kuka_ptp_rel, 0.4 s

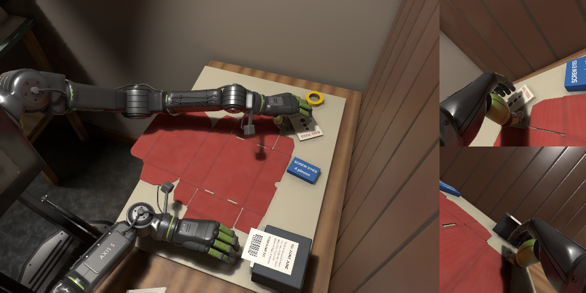R joints 61 -7 -93 72 -18 -70 93, 573 179 35, 65 12 -75, 73 16 66, 18, tips 15 31 124, 21 65 125, 4 64 126, -12 65 122, -28 67 109. L joints 26 42 3 71 14 -39 23, 608 601 43, 43 25 -87, -75 -43 -50, 49, tips 15 -15 124, 21 -79 125, 4 -79 125, -12 -80 122, -28 -82 109. Torso joints 355. Base. Camera 714 -104 895, -27 51 -81, 91 42 -3

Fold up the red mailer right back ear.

R: PTP_REL {A1 -1.03, A2 0.10, A3 -0.30, A4 1.83, A5 -1.32, A6 -2.33, A7 0.32}
R: GRIP(23.7)
R: SET_thumb({thumb_x -0.2, thumb_y -1.6, thumb_z 1.7})
L: PTP_REL {A1 -3.90, A2 1.31, A3 0.95, A4 4.73, A5 2.72, A6 -1.38, A7 -0.21}
L: GRIP(52.6)
